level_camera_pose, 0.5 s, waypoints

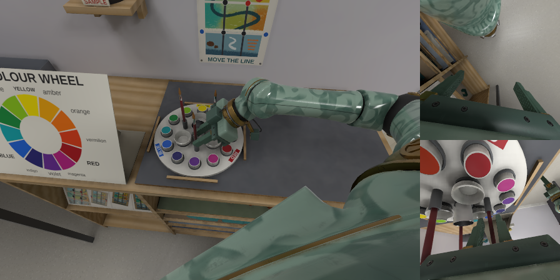R -34 441 316, -71 70 -2, 3 0 -100, 26. L -314 722 -79, -3 100 9, -77 4 -63, 110. Base. Head -30 55. Camera 1347, 0 82 57, 100 0 0
R492610329429570498503500400026 L422681230497600509423504437110 B500500500 E500500

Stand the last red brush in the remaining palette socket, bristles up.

R522593337451587489522500402026 L421681230 E501500
